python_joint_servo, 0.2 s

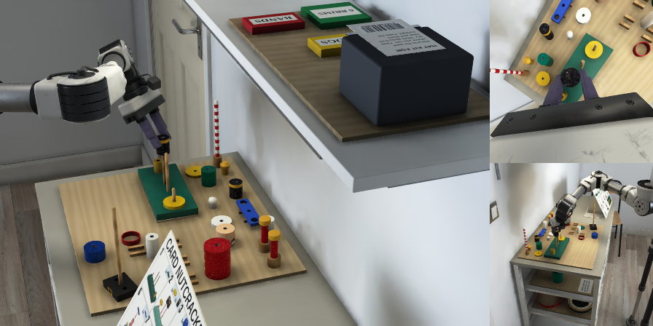R joints 44 98 -96 120 -112 97 122, 720 34 155, 35 -36 -86, -72 -69 0, 32. Torso joints 677. Base. Camera 351 -1685 1044, 28 83 -48, 95 -32 -1
arm.servo_j([0.763, 1.706, -1.674, 2.100, -1.948, 1.699, 2.134])
arm.gripper.move(0.032)
torso.move(0.677)
base.move(0.000, 0.000, 0.000)

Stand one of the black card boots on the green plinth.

arm.servo_j([0.752, 1.665, -1.743, 2.093, -2.013, 1.668, 2.158])
arm.gripper.move(0.029)
